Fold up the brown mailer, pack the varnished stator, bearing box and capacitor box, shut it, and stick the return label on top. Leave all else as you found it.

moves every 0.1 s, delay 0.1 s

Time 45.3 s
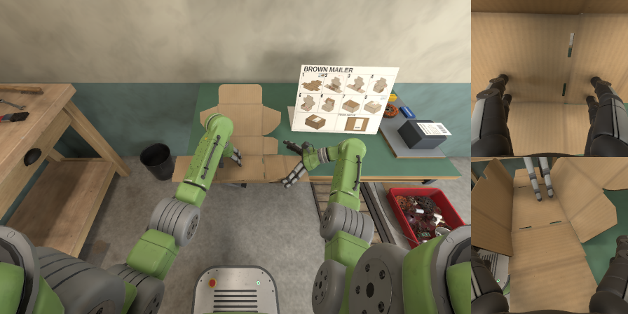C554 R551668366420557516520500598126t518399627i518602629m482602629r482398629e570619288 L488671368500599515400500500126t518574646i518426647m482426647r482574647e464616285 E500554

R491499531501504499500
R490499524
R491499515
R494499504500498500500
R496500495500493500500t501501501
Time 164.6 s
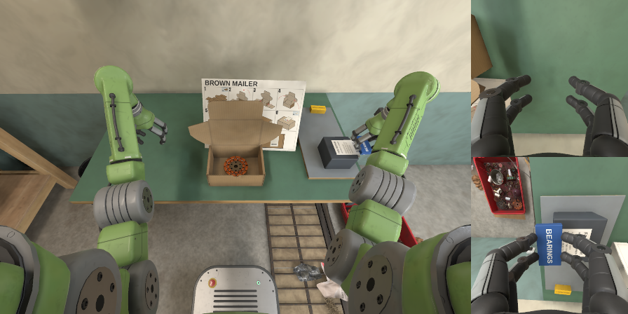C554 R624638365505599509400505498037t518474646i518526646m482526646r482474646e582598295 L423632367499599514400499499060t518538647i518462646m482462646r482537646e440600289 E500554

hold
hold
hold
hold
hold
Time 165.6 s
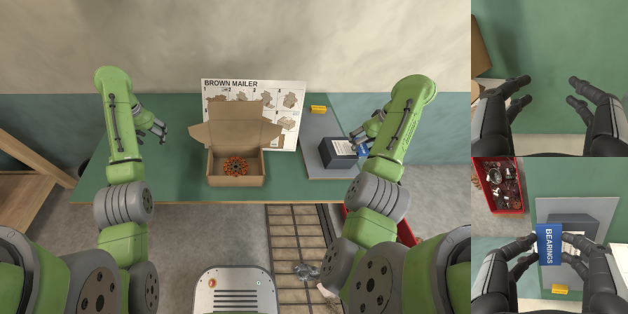C554 R616638361506599513400507499037t518474646i518526646m482526646r482474646e574603288 L423632367499599514400499499060t518538647i518462646m482462646r482537646e440600289 E500554

R452500486504500499500
R450500487503500500500
R448501488500500501500
R446500490497500503500
R442501491494500504500
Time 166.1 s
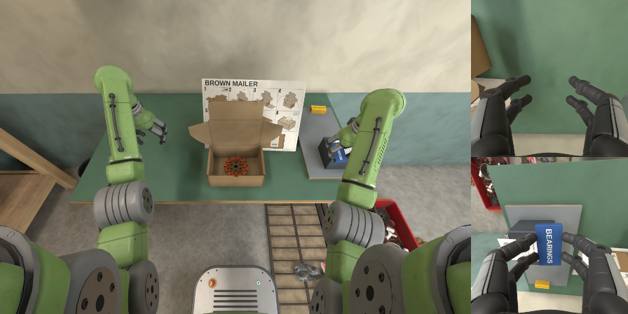C554 R592638354508598517400508499037t518474646i518526646m482526646r482474646e562607277 L423632367499599514400500499060t518538647i518462646m482462646r482537646e440600289 E500554

R439502491493501504500t500513496i500482494m500482494r500518494e482494497
R437503492492500504500t500507499i500491498m500491498r500508499e482496501
R438502495492500504500t500492504i500513506m500513506r500487506e483496506
R459501497e489495506
R483501498e496497504
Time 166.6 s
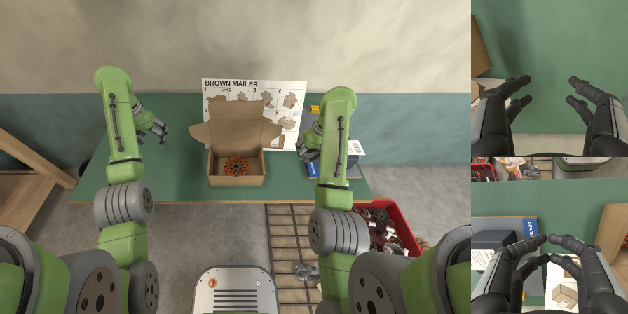C554 R562639351503600506400503499013t518484645i518513644m482513644r482487644e553606276 L423632367499599514400500499060t518538647i518462646m482462646r482537646e441601289 E500554

Re500498502
hold
hold
R504500500501508501500t500496500i500504500m500504500r500496500
R508501501501516501500t500491500i500510500m500510500r500490500
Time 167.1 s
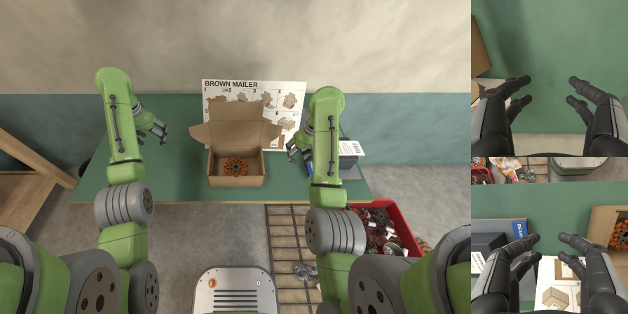C554 R560640351502600505400502500028t518478646i518522647m482522647r482478646e553606276 L423633367499599514400500499060t518538647i518462646m482462646r482537646e441601289 E500554

R510501502501520501500t500486500i500515500m500515500r500485500
R510500502501520501500t500483500i500517500m500517500r500483500
R510501502501520502500t500483500i500518500m500518500r500482500
R510501501501520502500t500483500i500519500m500518500r500482500e504504504 Le500499501
R510501501501520501500t500486500i500515500m500515500r500485500
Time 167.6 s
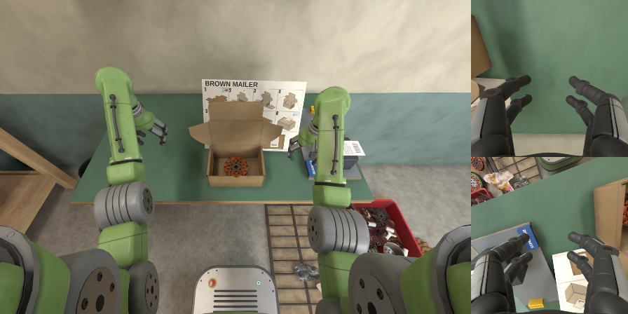C554 R565641352501600506406499534072t518455647i518544647m482544647r482456647e555605277 L423633367500599514400500499060t518538647i518462646m482462646r482537646e441601289 E500554

R510501502501520501500
R510501502502520501500
R510501501501520501500
R509501501501520502500
R510501502501520502500
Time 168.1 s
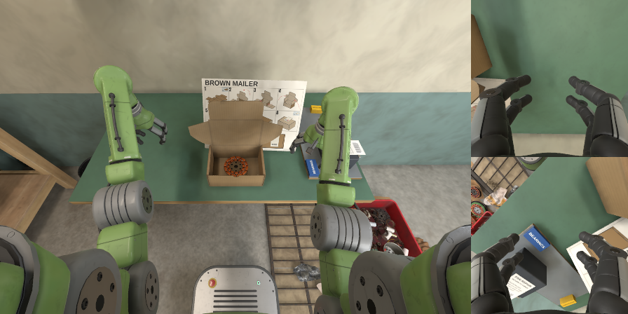C554 R569641353501600507422497562095t518444647i518555647m482555647r482445647e556604277 L423632367500599514400500499060t518538647i518462646m482462646r482537646e441600289 E500554

R510502501501520501500
R510501502502520501500
R510500502502520501500
R510501501501520501500
R509501501501520501500
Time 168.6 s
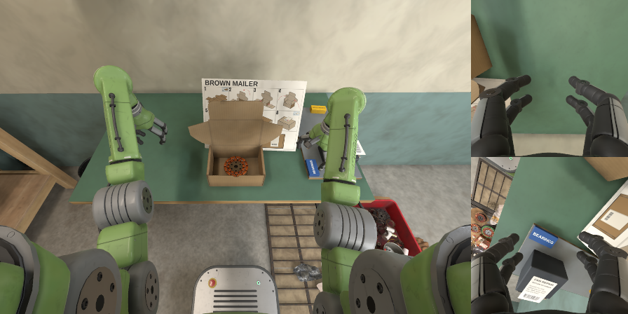C554 R574642355502600509449493586095t518444647i518555647m482556647r482445647e558603278 L423632367499599514400500499060t518538647i518462646m482462646r482537646e441600289 E500554

R510501502501520502500
R510501502502520502500
R510501501501520501500
R509501501501519501500
R508500502501518501500
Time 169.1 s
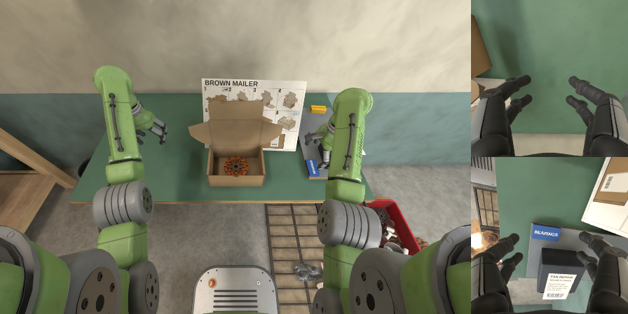C554 R580643356502600509486491599095t518444647i518555647m482556647r482445647e560601279 L423632367499599514400500499060t518538647i518462646m482462646r482537646e441600289 E500554

R506500501501511501500
R503500499501504500500
hold
hold
R500510499497500501500
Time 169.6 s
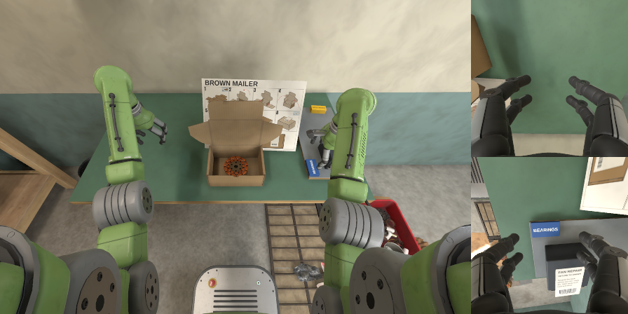C554 R582643357503599510499490599095t518444647i518555647m482556647r482445647e560601279 L423632367499599514400500499060t518538647i518462646m482462646r482537646e441600289 E500554

R501522500494500502500
R501528500493501502500
R501526500494501502500
R500524499496500501500
R500523499
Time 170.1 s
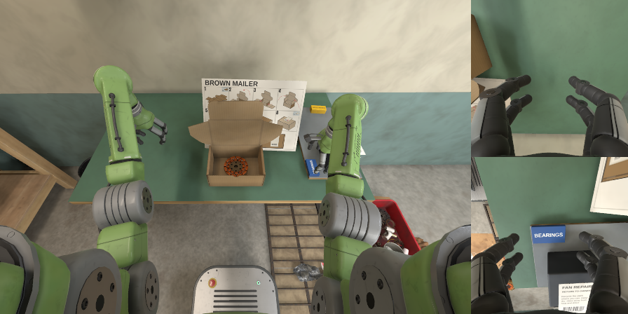C554 R582654357500600500500500600095t518444647i518555647m482556647r482445647e562603283 L423632367499599514400500499060t518538647i518462646m482462646r482537646e441600289 E500554

R500522498
R500520499
R500516499
R500511499
R500505499
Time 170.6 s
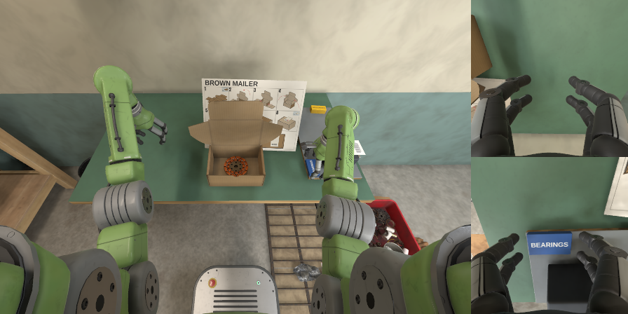C554 R582664357500600500500500600095t518444647i518555647m482556647r482445647e561608283 L423632367499599514400500499060t518538647i518462646m482462646r482537646e441600289 E500554

hold
hold
hold
Rt500509500i500495500m500496500r500505500
Rt500515500i500490500m500491500r500511500
Ri500489500m500490500r500512500
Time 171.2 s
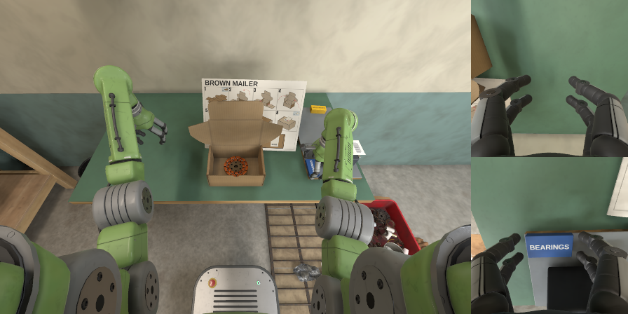C554 R582665357500600500500500600083t518452647i518551647m482552647r482449647e561608283 L423632367499599514400500499060t518538647i518462646m482462646r482537646e441600289 E500554

Rt500506500i500490500m500490500r500510500
Rt500491500i500501500m500496500r500505500
Rt500494500i500496500
Rt500502500i500488499m500489499r500512499
Rt500512500i500479498m500480498r500521498
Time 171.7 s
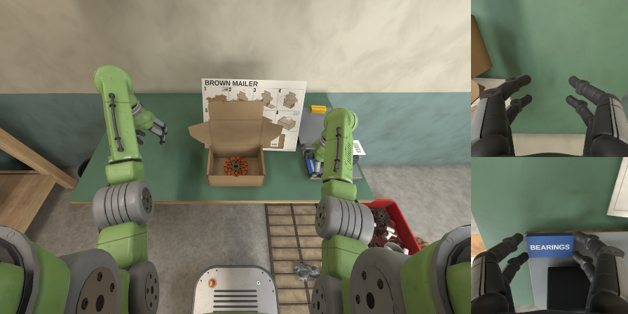C554 R582665357500600500500500600078t518451647i518546647m482546647r482455647e561608283 L423632367499599514400500499060t518538647i518462646m482462646r482537646e441600289 E500554

Rt500512500i500479498m500479498r500523497
Rt500509499
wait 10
R500495499
R500489499
R499480499
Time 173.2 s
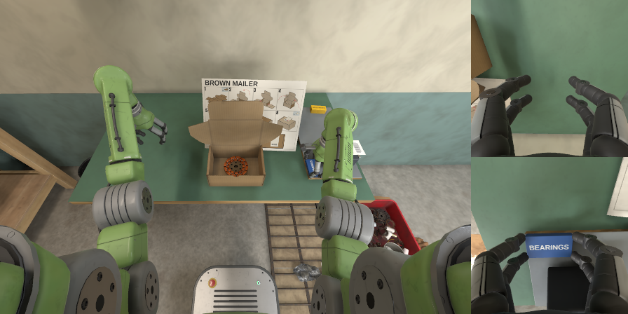C554 R582664357500600500500500600073t518455647i518544647m482544647r482455647e561607283 L423632367499599514400500499060t518538647i518462646m482462646r482537646e441600289 E500554

R499472499
R500467499501500500500
R500465499503500499500
R500466498504500499500e499494498 Le500499501
R500467498505500499500
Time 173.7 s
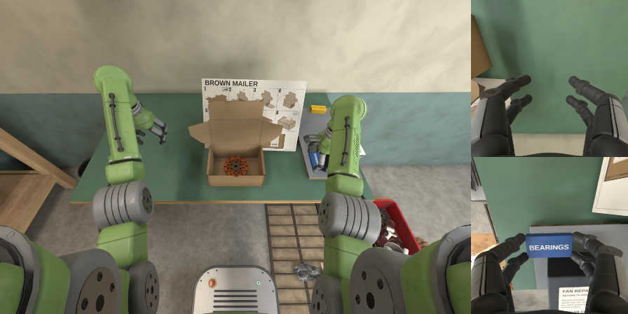C554 R582650357501600503500497600073t518455647i518544647m482544647r482455647e561601282 L423632367499599514400500499060t518538647i518462646m482462646r482537646e441600289 E500554

R500471498505500499500
R500475499504500499500
R500484499503500499500
R500492499
hold
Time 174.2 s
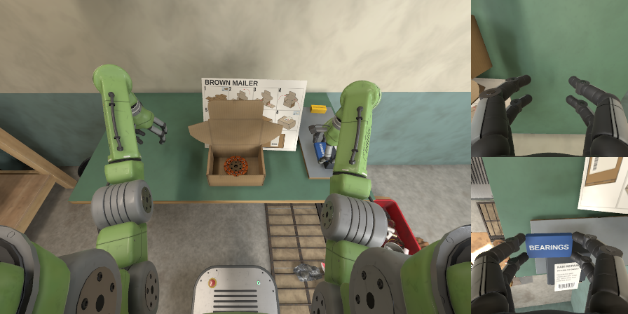C554 R582637357503599510500490599073t518455647i518544647m482544647r482455647e561598280 L423631367499599514400500499060t518538647i518462646m482462646r482537646e441599289 E500554

hold
hold
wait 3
R499499494499490499500e500507500 Le500499501
R496499490498479499500
R492500488498474498500
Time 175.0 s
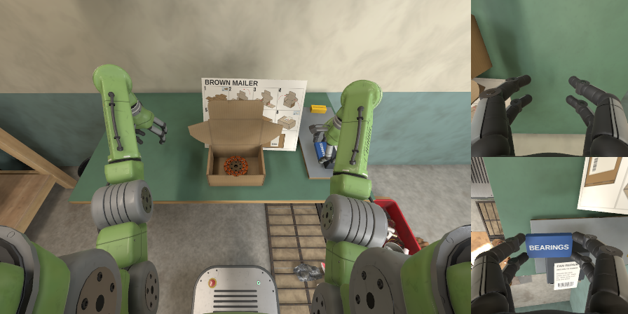C554 R582637356503599510491491599073t518455647i518544647m482544647r482455647e560599279 L423630367499599514400500499060t518538647i518462646m482462646r482537646e441598289 E500554

R489499489498474498500
R485499491498474498500
R483499493498473499500
R480500495497471499500
R478501496497470499500
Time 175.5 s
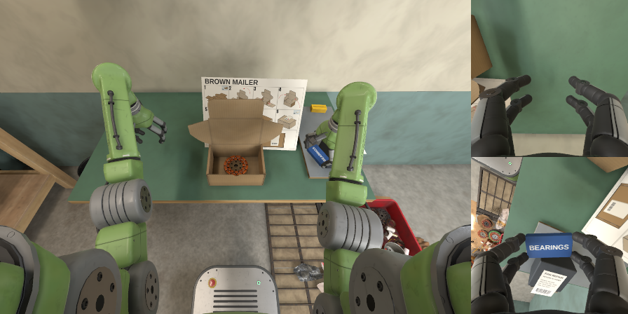C554 R575636352501600507446494584073t518455647i518544647m482544647r482455647e558601276 L423630367499599514400500499060t518538647i518462646m482462646r482537646e441598289 E500554

R472501497497468499500
R467502497497467499500
R462502498498466499500
R458501499498468500500
R451500502501473500500
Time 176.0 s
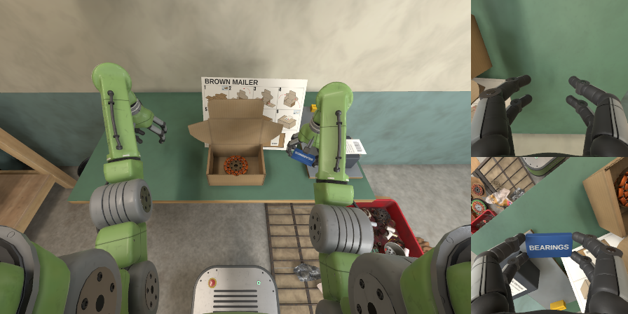C554 R559637351501600503409499541073t518455647i518544647m482544647r482455647e552602276 L423630367499599514400500499060t518538647i518462646m482462646r482537646e441598289 E500554

R444500505504478501500
R438500508506481501500
R438499509506483501500
R443499508503487501500
R450500506500491500500
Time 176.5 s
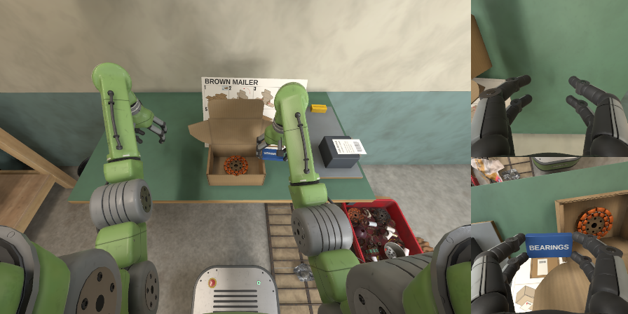C554 R529638354498600510400498505073t518455647i518544647m482544647r482455647e543604279 L423630367499599514400500499060t518538647i518462646m482462646r482537646e441598289 E500554

R456502504498496500500
R460503503496499500500
R464505502495500500500
R469506502495500500500
R477506501497500500500
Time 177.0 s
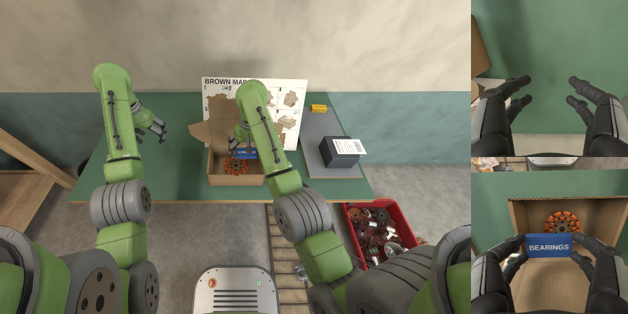C554 R508640357500600503400500499073t518455647i518544647m482544647r482455647e534600286 L423630367499599514400500499060t518538647i518462646m482462646r482537646e441598289 E500554

R486504500498501500500
R494502498
hold
hold
hold
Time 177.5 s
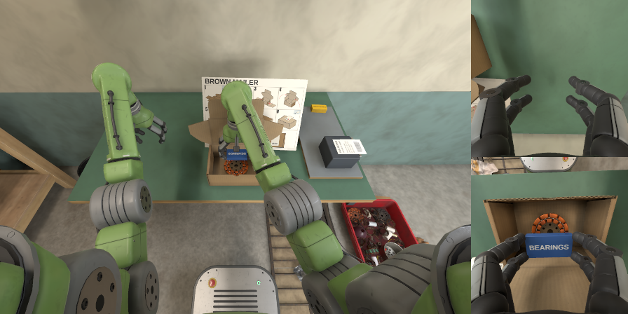C554 R503642357500600500400500500073t518455647i518544647m482544647r482455647e532599288 L423630367500599514400500499060t518538647i518462646m482462646r482537646e441598289 E500554

hold
hold
R501499500
R502499500
hold
hold
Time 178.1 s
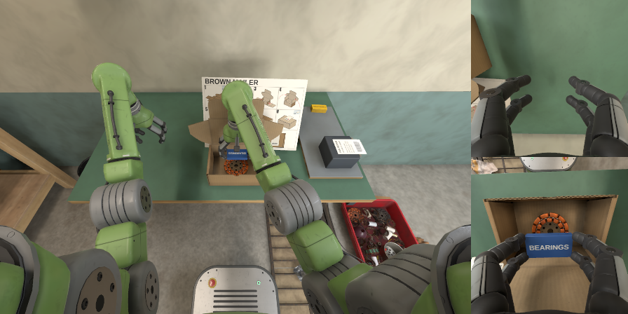C554 R503642357500600500400500500073t518455647i518544647m482544647r482455647e532599288 L423630367500599514400500499060t518538647i518462646m482462646r482537646e441598289 E500554

hold
R500517498
R500534498
R500540498
R500532499
R500523499
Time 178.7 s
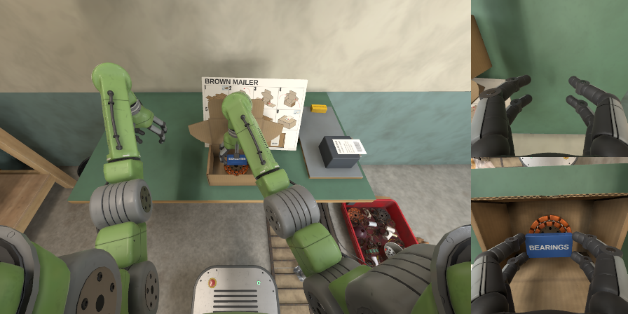C554 R502654357500600500400500500073t518455647i518544647m482544647r482455647e532607287 L423630367500599514400500499060t518538647i518462646m482462646r482537646e441598289 E500554

R500514498
R501508499
R501506499
R501503499
hold
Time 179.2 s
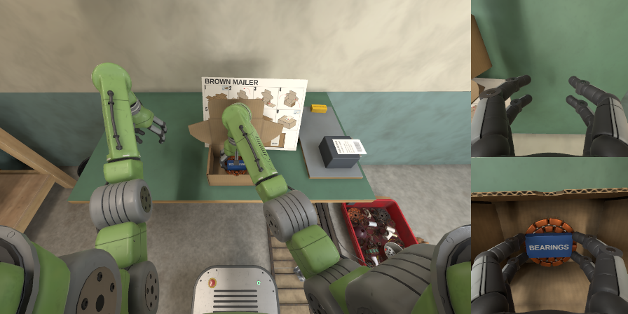C554 R502661357500600500400500500073t518455647i518544647m482544647r482455647e533610286 L423630367500599514400500499060t518538647i518462646m482462646r482537646e441598289 E500554

R501500499500499500500
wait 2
Rt500507500i500485499m500486499r500518498
Rt500502500i500495500m500495500r500506500
Rt500499500i500501500m500501500r500499500
Rt500499500i500501500m500501500r500499500
Rt500498500i500502500m500502500r500498500
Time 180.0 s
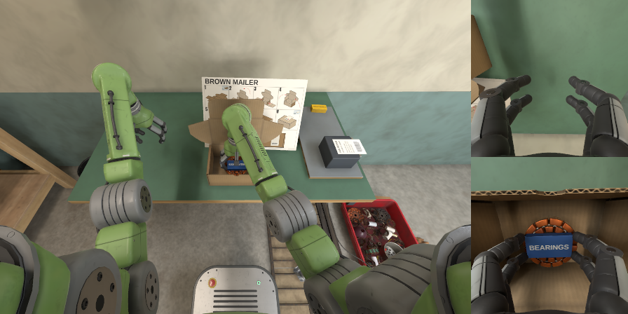C554 R502661357500600500400500499076t518453647i518545647m482545647r482454647e533610287 L423630367500599514400500499060t518538647i518462646m482462646r482537646e441598289 E500554

Rt500498500i500502500m500502500r500498500
Rt500495500i500506500m500506500r500495500
Rt500494500i500508500m500507500r500493500
Ri500506500r500495500
Rr500497500
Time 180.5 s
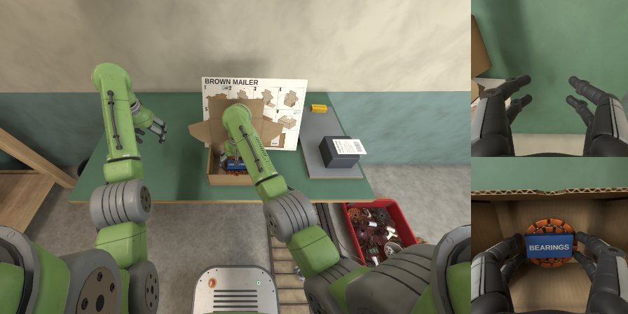C554 R503661357500600500400500499087t518448647i518551647m482551647r482449647e533610286 L423630367500599514400500499060t518538647i518462646m482462646r482537646e441598289 E500554

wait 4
R500499499
R500497499
R501494499
R501486499
R501479498
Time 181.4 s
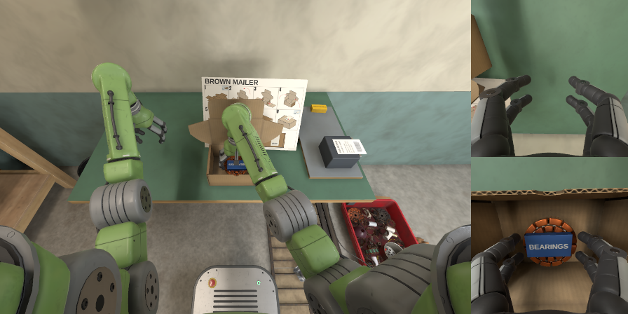C554 R502660357500600500400500499091t518446647i518554647m482553647r482446647e533609287 L423630367500599514400500499060t518538647i518462646m482462646r482537646e441598289 E500554

R501474497503500501500
R503474496505500502500
R505472494506500503500
R507471494506500503500
R507476494505500502500
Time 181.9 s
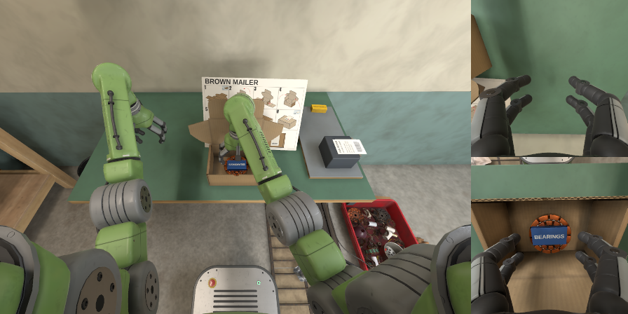C554 R503646356497600507400497499091t518446647i518554647m482553647r482446647e535605282 L423630367500599514400500499060t518538647i518462646m482462646r482537646e441598289 E500554

R505482495503500501500
R503490496
hold
hold
hold
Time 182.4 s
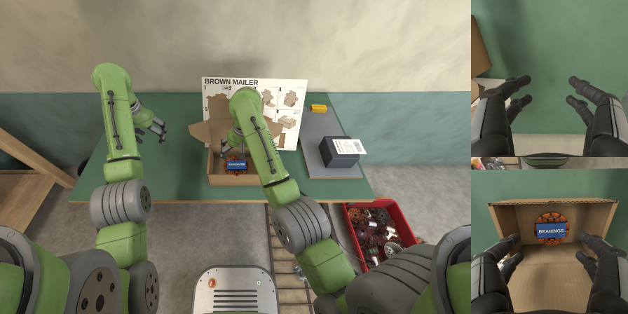C554 R505640354495599511400495499091t518446647i518554647m482553647r482446647e536604280 L423630367500599514400500499060t518538647i518462646m482462646r482537646e441598289 E500554

R525498495499500500500t500505500i500498500m500498500r500503500
R550496491498500499500t500511500i500492500m500493500r500508500
R562495491497500499500t500513500i500489500m500489500r500512500e522505492 Le500499501
R561495493497500498500t500508500i500489500m500489500r500512500e519503495
R559497495497500498500t500504500i500488500m500489500r500512500e517500499
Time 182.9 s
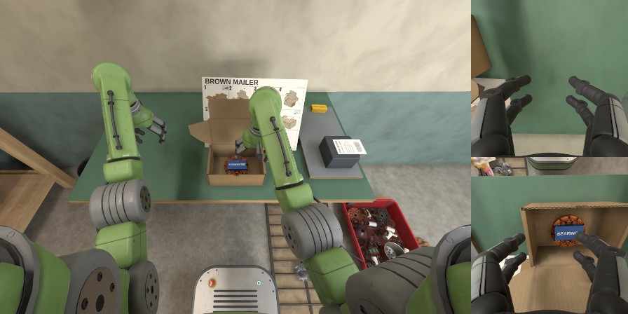C554 R523638352496600509400496499071t518458647i518545647m482545647r482455647e544605276 L423629367500599514400500499060t518538647i518462646m482462646r482537646e441597289 E500554

R556497497496501498500t500502500i500495500m500490500r500505500
R553498498496500498500t500503500i500495500m500495500r500505500
R550497499497501498500t500504500i500496500m500496500r500503500
R547498499499507498500t500505500r500503500
R544499500500515499500t500503499i500495499m500494499r500505499
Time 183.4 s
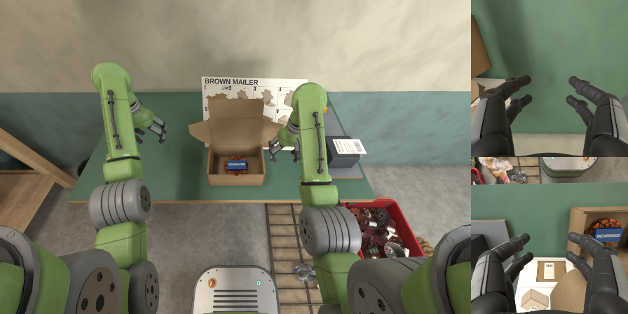C554 R550638351498600503400498500057t518463647i518536647m482535647r482465647e552603276 L423630367500599514400500499060t518538647i518462646m482462646r482537646e441597289 E500554

R542499503502524501500t500507499i500489498m500488498r500512498
R539499507504530502500t500501500i500500499m500501500r500500501
R537500511505534501500i500503501r500497501e512506508 Le500499501
R534499515505534501500
R533499518505534502500
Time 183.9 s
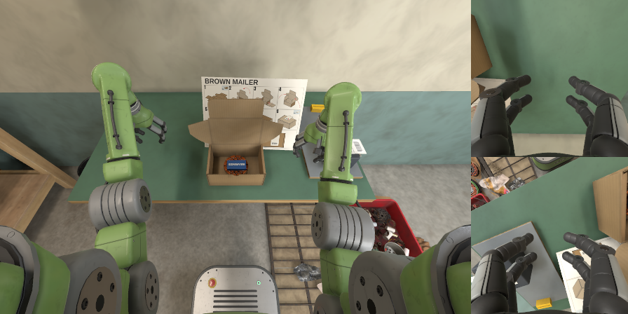C554 R571637355499600508411495546050t518467646i518533646m482532647r482468647e558603280 L423629367500599514400500499060t518538647i518462646m482462646r482537646e441596289 E500554

R532498519506534502500i500501500
R532499520506534502500
R531499520506534502500
R532499520505534501500
R532499520505533501500
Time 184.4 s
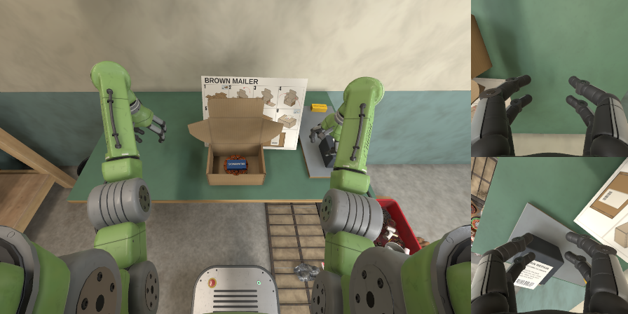C554 R587637365502599516453487587052t518466647i518534647m482534647r482467647e564601286 L423629367499599514400500499060t518538647i518462646m482462646r482537646e441596288 E500554

R532499519503529502500
R533498518501523502500
R534498518498519502500
R534498517497515502500
R531497515496512503500
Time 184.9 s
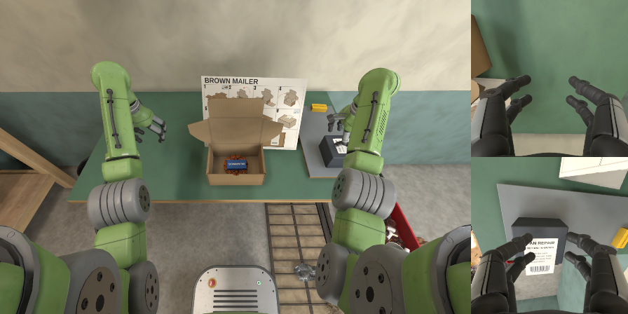C554 R604637375506599514496486599052t518466647i518534647m482534647r482467647e573592298 L423629367499599514400500499060t518538647i518462646m482462646r482537646e441596288 E500554

R526497512497511502500
R515497507
R505498502500502500500
hold
hold
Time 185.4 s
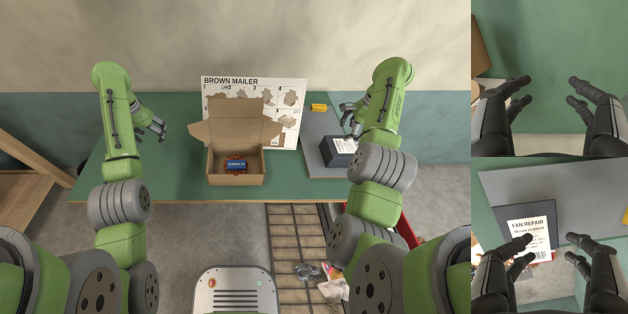C554 R613636379504600509508491599052t518466647i518534647m482534647r482467647e579586304 L423629367499599514400499499060t518538647i518462646m482462646r482537646e440596288 E500554

hold
hold
R498499499
R497499499
hold
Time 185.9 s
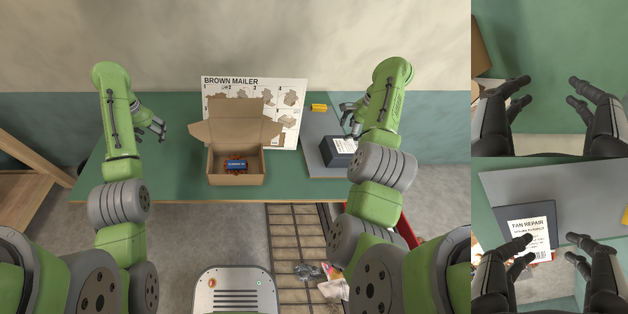C554 R613636379504599509508490599052t518466647i518534647m482534647r482467647e578586304 L423629367499599514400499499060t518538647i518462646m482462646r482537646e440596288 E500554

hold
hold
B502500500
B507500500
B515501500
B524501500
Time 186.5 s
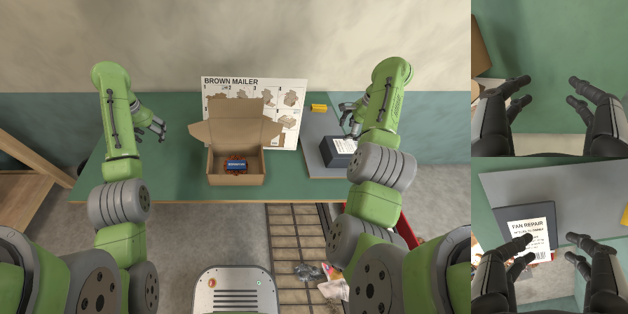C554 R613636380504599510508490599052t518466647i518534647m482534647r482467647e578586305 L423629367499599514400500499060t518538647i518462646m482462646r482537646e441596289 E500554

B532501501
B539501501
B545502501
B550502501
B552502501
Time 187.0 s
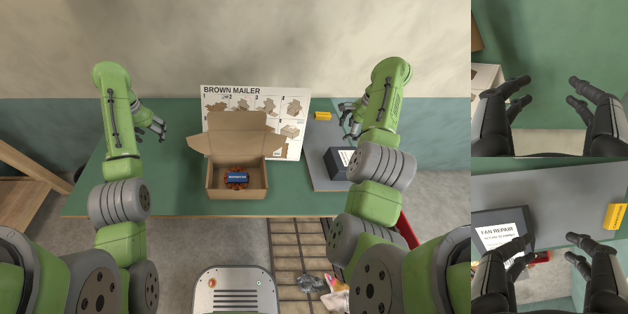C554 R613636380504599509508490599052t518466647i518534647m482534647r482467647e578586307 L423629367499599514400499499060t518538647i518462646m482462646r482537646e440596291 E500554

B554502501
B555502501
B555502501
B553502501
B549502501
